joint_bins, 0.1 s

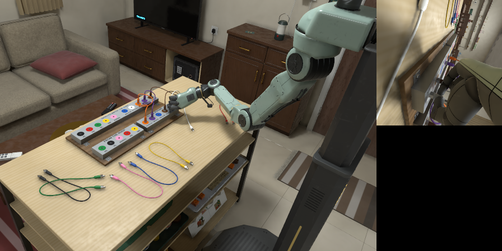R joints 26 24 68 67 -75 -155, 747 -95 68, 89 10 -45, -12 99 -1, 0, tips 23 44 129, 24 68 132, 8 54 75, -14 53 66. Torso joints 656. Base. Camera -180 964 931, 49 -65 -58, -76 -64 9

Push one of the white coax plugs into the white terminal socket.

128 128 128 128 128 128 0 127 127 128 128 128 128 128 128 129 128 128 128 128 128 128 128
